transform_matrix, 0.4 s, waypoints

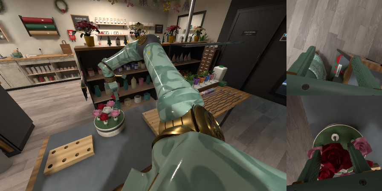R 481 -508 258, -6 -8 -99, -80 60 0, 50. L 364 256 332, 18 30 -94, 85 -52 0, 71. Base. Head -66 32. Camera 80 -81 617, 35 -77 -54, -91 -41 0
right matrix: -0.594 -0.802 -0.059 0.481 -0.798 0.597 -0.081 -0.508 0.100 -0.001 -0.995 0.258; gripper: 0.050
left matrix: 0.489 0.853 0.183 0.364 0.797 -0.522 0.303 0.256 0.354 -0.002 -0.935 0.332; gripper: 0.071
base: 0.000 0.000 0.000
head: -1.144 0.566

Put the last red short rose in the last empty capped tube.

right matrix: -0.596 -0.802 -0.048 0.482 -0.797 0.597 -0.085 -0.509 0.097 -0.012 -0.995 0.211; gripper: 0.049
left matrix: 0.490 0.852 0.181 0.364 0.797 -0.523 0.303 0.256 0.353 -0.004 -0.936 0.332
head: -1.142 0.566
